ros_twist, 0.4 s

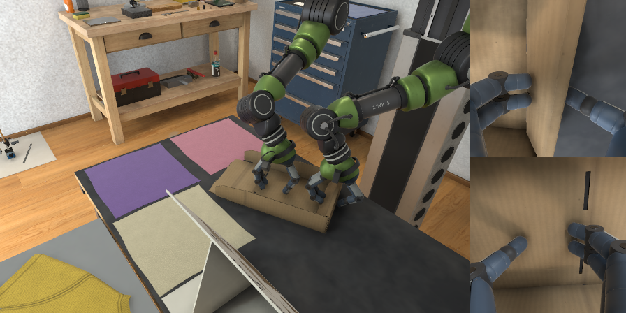R 498 -8 19, 0 -1 -100, 55 -83 1, 46, tips 0 -32 145, 12 31 147, -12 31 147. L 414 121 17, 1 -2 -100, -55 84 -2, 29, tips 0 22 128, 12 -24 129, -12 -24 129. Base. Camera 962 540 617, -43 -70 -58, -86 51 1

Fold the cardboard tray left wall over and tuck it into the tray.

right_twist: {linear: {x: 0.000, y: 0.000, z: 0.000}, angular: {x: 0.00, y: 0.00, z: 0.00}}
right_gripper: {position: 0.055}
right_thumb: {thumb_x: 0.000, thumb_y: 0.000, thumb_z: 0.000}
right_index: {index_x: 0.000, index_y: 0.000, index_z: 0.000}
right_middle: {middle_x: 0.000, middle_y: 0.000, middle_z: 0.000}
left_twist: {linear: {x: -0.004, y: 0.005, z: -0.008}, angular: {x: 0.00, y: 0.00, z: 0.00}}
left_gripper: {position: 0.028}
left_thumb: {thumb_x: 0.000, thumb_y: 0.000, thumb_z: 0.000}
left_index: {index_x: 0.000, index_y: 0.000, index_z: 0.000}
left_middle: {middle_x: 0.000, middle_y: 0.000, middle_z: 0.000}
cmd_vel: {linear: {x: 0.000, y: 0.000}, angular: {z: 0.000}}
